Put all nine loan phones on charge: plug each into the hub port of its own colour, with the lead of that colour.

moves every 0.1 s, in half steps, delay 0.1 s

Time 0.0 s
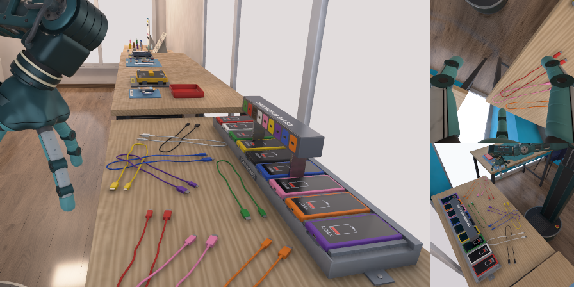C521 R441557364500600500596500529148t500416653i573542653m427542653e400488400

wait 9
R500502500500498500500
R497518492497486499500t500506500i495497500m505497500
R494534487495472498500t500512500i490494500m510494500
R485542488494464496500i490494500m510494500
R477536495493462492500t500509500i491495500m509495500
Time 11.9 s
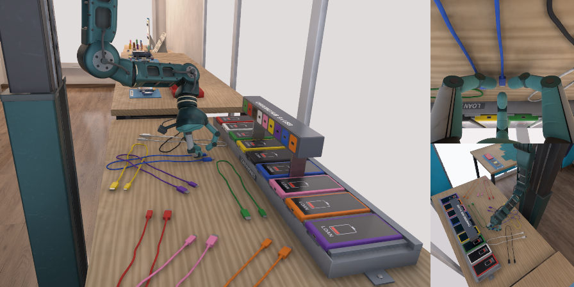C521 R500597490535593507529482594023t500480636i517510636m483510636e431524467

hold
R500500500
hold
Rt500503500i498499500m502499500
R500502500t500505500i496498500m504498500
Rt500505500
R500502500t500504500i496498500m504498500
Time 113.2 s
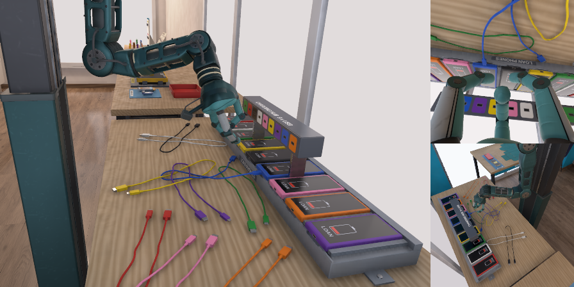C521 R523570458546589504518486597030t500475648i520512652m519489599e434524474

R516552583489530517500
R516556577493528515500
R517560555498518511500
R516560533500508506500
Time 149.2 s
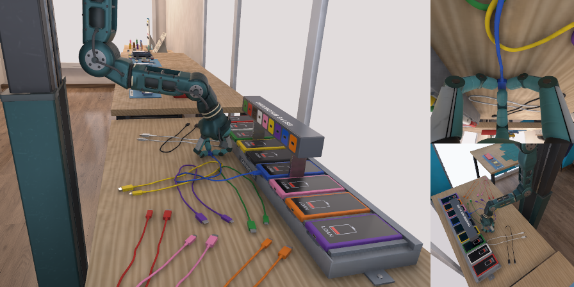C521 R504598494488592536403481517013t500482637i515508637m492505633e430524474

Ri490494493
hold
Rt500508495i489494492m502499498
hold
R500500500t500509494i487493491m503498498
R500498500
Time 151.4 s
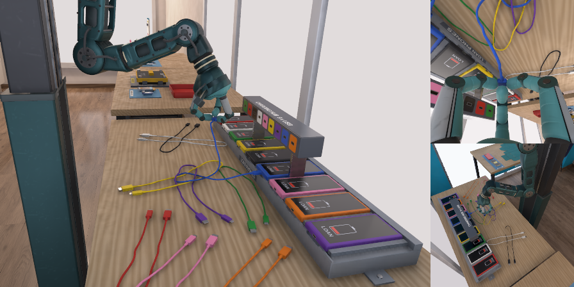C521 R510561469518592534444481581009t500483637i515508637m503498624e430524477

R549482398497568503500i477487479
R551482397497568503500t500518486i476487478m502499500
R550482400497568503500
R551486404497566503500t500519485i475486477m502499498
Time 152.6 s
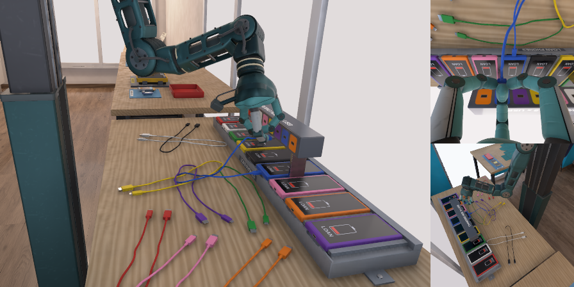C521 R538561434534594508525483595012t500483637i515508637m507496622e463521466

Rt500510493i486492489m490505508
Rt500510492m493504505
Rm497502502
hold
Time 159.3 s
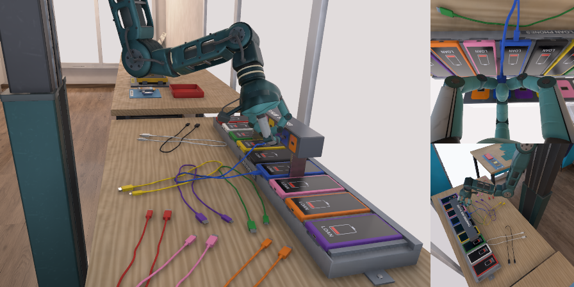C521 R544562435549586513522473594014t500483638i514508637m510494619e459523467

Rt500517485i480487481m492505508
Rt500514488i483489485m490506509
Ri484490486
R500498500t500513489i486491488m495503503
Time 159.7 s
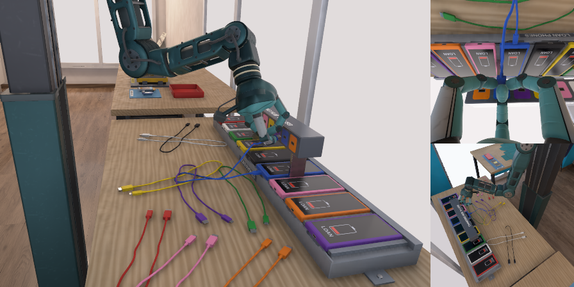C521 R543562435549586513522473594008t500482638i514508637m502499627e459523467

R499486498499500504500t500512491i487492490
R497472499499500509500i488492490m497502501
R503464501496498512500t500511491i488492490
R505466502496498514500t500511492i489492491m497502502
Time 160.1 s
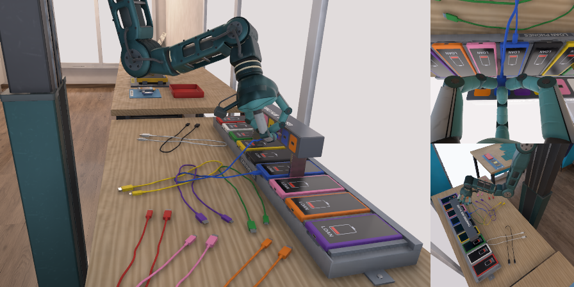C521 R543558435546588513523475594008t500482638i514508637m498501629e462522466

R507470502496500514500t500510492i489493491
R506476500498500511500i490493491
R503486501t500510493i490493492
R500494500i490493492
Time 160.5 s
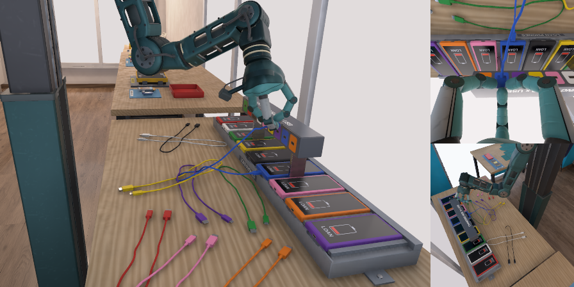C521 R544552435538592511524479595010t500481637i514508636m496503631e468520465

Ri490493492
Ri490493492
Ri491493492
Ri491493493
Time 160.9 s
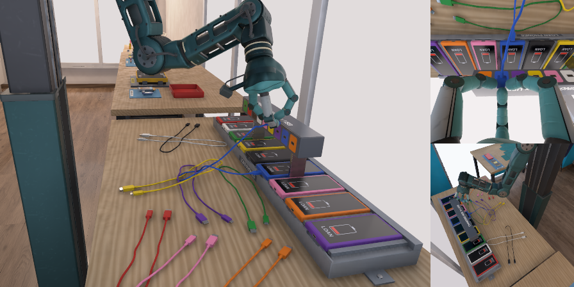C521 R544552435538592511524479595010t500481637i514508636m496503631e468520465

Ri491493493
Ri491493493
R501500502i491493493
R511500502499500504500i491493493
R523502505498500507500i491493493m499501501
R530502507497500510500i491493493
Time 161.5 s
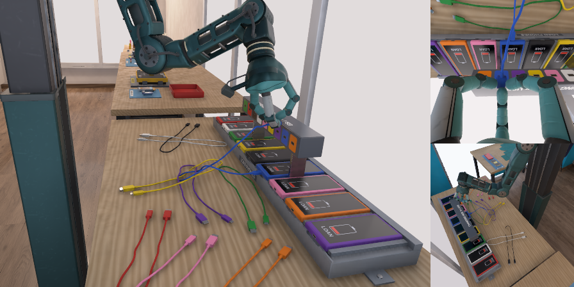C521 R546552435536593510525480595010t500481637i514508636m495503631e471519465

R530504508497500510500i491493493
R523506507i491493493
R512508504499500503500i491493493
R505506502i491493493
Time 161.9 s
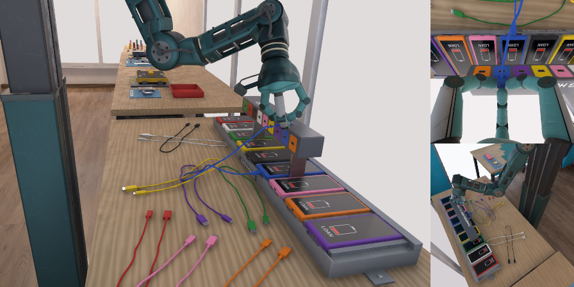C521 R551554437531595509526483595011t500481637i514508636m495503632e476517465

Ri491493494
Ri491493494
Ri491493493
Ri491492493
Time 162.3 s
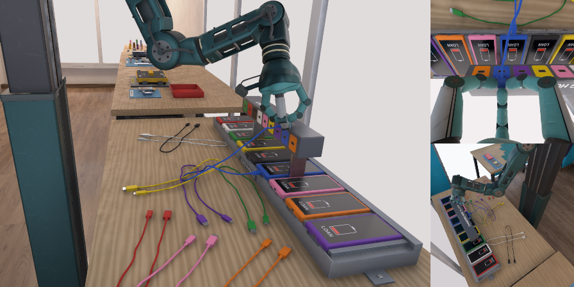C521 R551554437531595509526483595011t500482637i514508637m495503632e477516465

Ri491492492
Ri491492492
Rt500508495i493493494
Rt500506496i494494495m498501501
Ri495495496m497502502
Rt500505496i496496496m496502502
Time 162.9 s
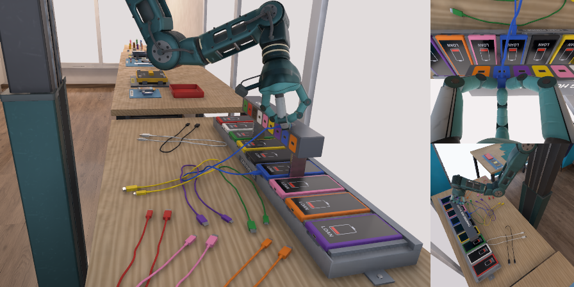C521 R551554437531595509526483595012t500482637i514508637m493504632e477517465

Rt500504497i496496497m497502502
R500502500i497497497
Rt500504498i497497497
R500504500i496496497m498501502
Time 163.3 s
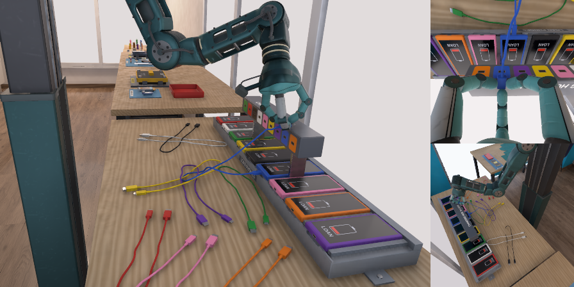C521 R551554437531595509526483595014t500482637i514508637m491505634e476517465

Ri496496497
R500504500t500505497i495496497m499501501
Ri495495497
Ri495495496m500500501
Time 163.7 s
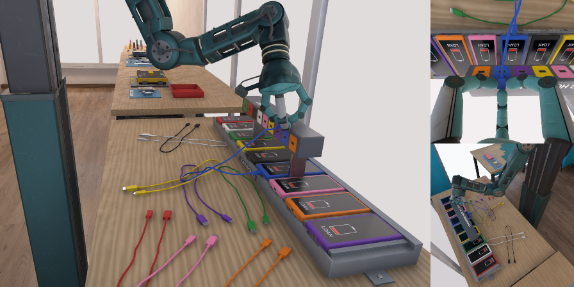C521 R551554437531595509526483595014t500482637i514508637m491505634e476517465

Rt500506496i494495495m501500500
Ri494495495
Ri494495496
R500506500i494495496m500500501
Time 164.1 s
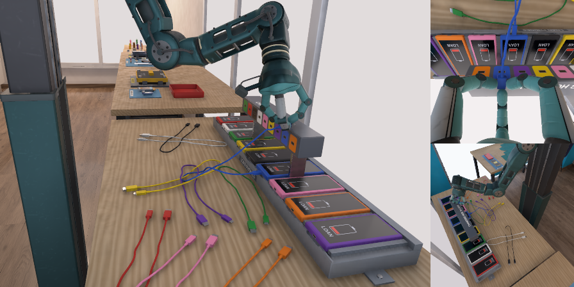C521 R551554437531595509526483595013t500482637i514508636m491505633e476517465

R500508500i494495496m499500501
R500510500i494495496
Ri494495496
R500512500i494495496
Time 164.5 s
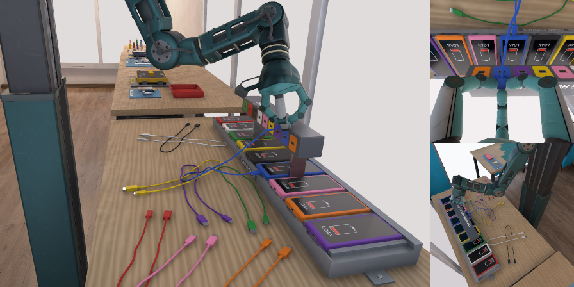C521 R551554437532594509526483595013t500482636i515508637m492505633e476517465

Ri494495496
Rt500505497i494494495
Ri494494495m498501503
Ri494494495
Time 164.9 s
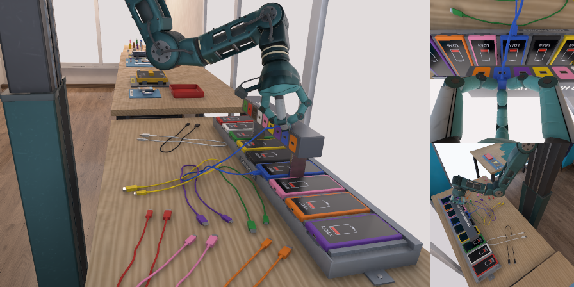C521 R551555437532594509526483595013t500482636i515509637m492505632e476517465

Ri494494495
Ri494494495
Ri493494495
Ri493494495m497502504
Ri493494495
Ri493494495
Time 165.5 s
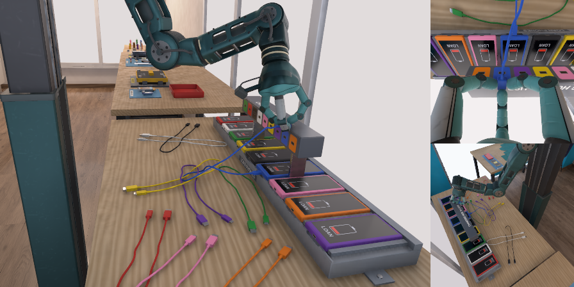C521 R551555437532594509526483595013t500482636i515509637m492505632e476517465

R500510500i493494495
Ri493494495
R498512501i493494495
Ri493494495
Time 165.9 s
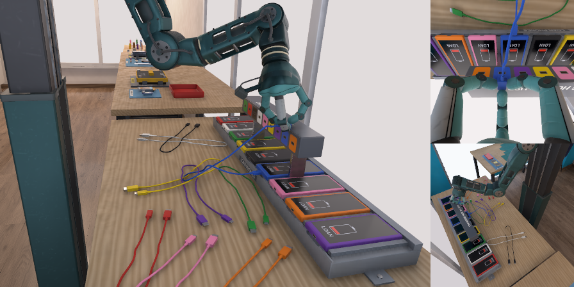C521 R551555437532594508525483595013t500482636i514508637m491505632e476517465

R498512501i494494494
R498514501i494494494
Ri493494494
Ri493494494m499501504
Ri493494494
Ri493495494
R498514501503500501500i493495494
R498514501503500497500i493495494
R496512501506500492500
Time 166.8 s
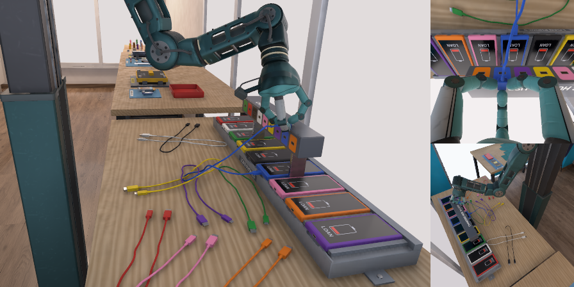C521 R551555437534594509525482595013t500483635i514508636m490506632e475517465

R496512499504500488500
R496512499505500490500
R498510501502500495500
R498510501
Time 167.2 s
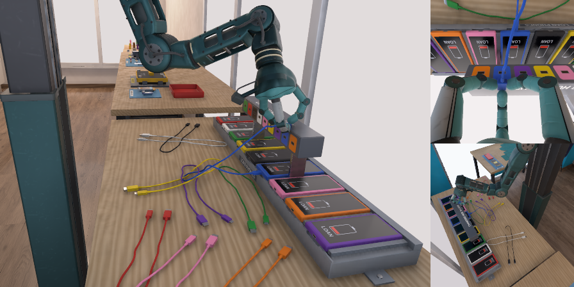C521 R551555437541591511524478595013t500483635i514508636m490506632e471519465

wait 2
Rt500506496i491494493m502499502
Rt500512492i483490486m510494496
Rt500518486i476486476m518490488
Rt500520484i475485473m519489486
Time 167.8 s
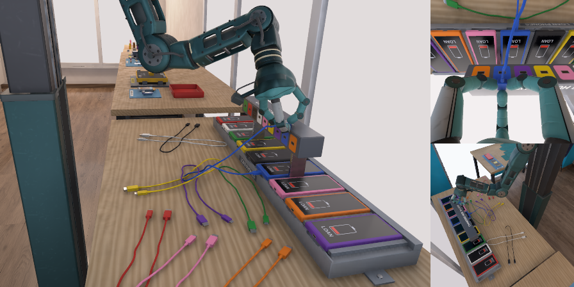C521 R551555437541591511524478595007t500484635i513507635m496502628e471519465

R498504501t500520484i475485473m511494496
R500500500t500519486i476485476m505497497
R500496500t500518488i477486478m500500502
R500492500t500514491i480488483m496502504
